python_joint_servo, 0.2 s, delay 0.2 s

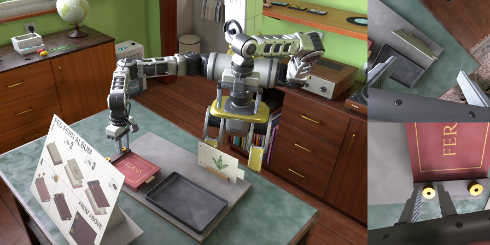R joints 94 61 -91 82 -88 92 -55, 487 -388 904, 0 0 -100, 97 -24 0, 30. L joints 136 6 -116 60 -41 99 -133, 465 35 1151, 0 0 -100, 0 100 0, 110. Torso joints 339. Base. Camera 1416 117 1718, -80 -22 -56, -27 96 1
right.servo_j([1.633, 1.066, -1.594, 1.433, -1.544, 1.605, -0.962])
right.gripper.move(0.030)
left.servo_j([2.378, 0.097, -2.030, 1.045, -0.718, 1.721, -2.320])
left.gripper.move(0.110)
torso.move(0.339)
base.move(0.000, 0.000, 0.000)

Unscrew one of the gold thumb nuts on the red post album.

right.servo_j([1.620, 1.066, -1.585, 1.434, -1.551, 1.601, 0.003])
left.servo_j([2.377, 0.100, -2.032, 1.056, -0.720, 1.713, -2.316])
torso.move(0.342)
